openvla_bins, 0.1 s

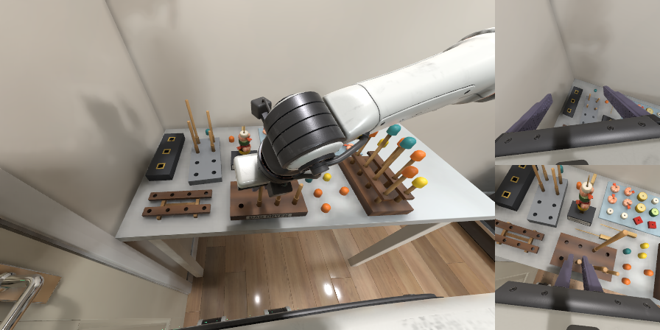R 33 49 410, -8 31 95, 98 -16 14, 21. L -216 -340 281, -30 20 93, 85 -38 36, 128. Camera 459, 0 -68 -74

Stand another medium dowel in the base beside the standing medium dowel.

128 126 127 127 127 129 54 128 128 128 128 128 128 255
